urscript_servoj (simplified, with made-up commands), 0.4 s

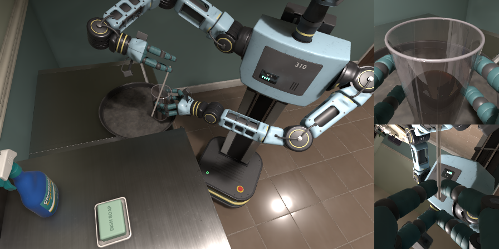R joints -10 117 -3 85 3 112 -53, 341 -345 350, -36 88 -32, -71 -48 -51, 0, tips 19 -5 131, 19 10 131, -19 5 131, -19 -7 131. L joints 50 -17 -91 72 -133 11 -87, 293 -391 115, 2 -98 -21, -100 -2 0, 71, tips 19 41 131, 19 -45 131, -19 -41 131, -19 38 131. Torso joints 712. Camera 850 -74 785, -58 -21 -79, -45 89 10
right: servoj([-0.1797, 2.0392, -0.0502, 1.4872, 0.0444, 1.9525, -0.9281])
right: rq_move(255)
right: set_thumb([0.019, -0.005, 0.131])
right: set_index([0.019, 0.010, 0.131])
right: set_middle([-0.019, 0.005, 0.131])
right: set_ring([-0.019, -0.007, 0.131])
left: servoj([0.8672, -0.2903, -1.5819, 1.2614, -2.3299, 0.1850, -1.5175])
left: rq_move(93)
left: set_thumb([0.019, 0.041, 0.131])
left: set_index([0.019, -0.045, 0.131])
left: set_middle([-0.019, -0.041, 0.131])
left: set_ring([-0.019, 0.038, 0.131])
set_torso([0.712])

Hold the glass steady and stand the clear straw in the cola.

right: servoj([0.1401, 2.1100, -0.4600, 1.6069, 0.1962, 1.8904, -0.7043])
right: rq_move(254)
right: set_thumb([0.019, 0.001, 0.129])
right: set_index([0.019, 0.001, 0.128])
right: set_middle([-0.019, -0.003, 0.127])
right: set_ring([-0.019, 0.000, 0.128])
left: servoj([0.8665, -0.2876, -1.5811, 1.2630, -2.3307, 0.1893, -1.5167])
left: rq_move(127)
left: set_thumb([0.019, 0.023, 0.128])
left: set_index([0.019, -0.014, 0.127])
left: set_middle([-0.019, -0.009, 0.124])
left: set_ring([-0.019, 0.008, 0.124])
